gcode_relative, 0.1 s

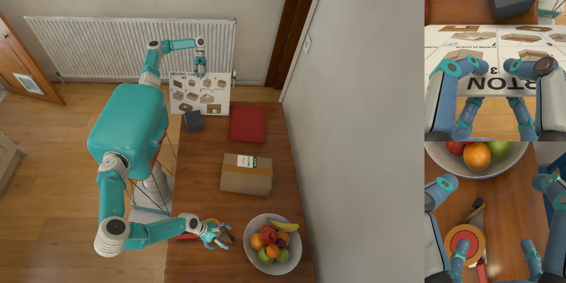R 524 -402 988, 65 2 -76, -51 -73 -46, 100, tips 0 -57 123, 57 0 124, 0 57 123, -57 0 123. L 220 601 995, 8 -50 -86, -60 -71 36, 26, tips 0 21 122, 19 0 121, 0 -19 121, -19 0 121. Base. Camera 518 -660 2129, -9 55 -83, 98 18 1

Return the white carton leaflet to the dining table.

T1 G91 G1 X0.0 Y0.0 Z0.0 A0.0 B0.0 C0.0 S100.5
T2 G91 G1 X0.0 Y0.0 Z0.0 A0.0 B0.0 C0.0 S25.0
T2 M100 (thumb) 0.0 -1.8 0.4
T2 M100 (index) -2.1 0.0 0.0
T2 M100 (middle) 0.0 2.1 0.0
T2 M100 (ring) 2.1 0.0 0.0
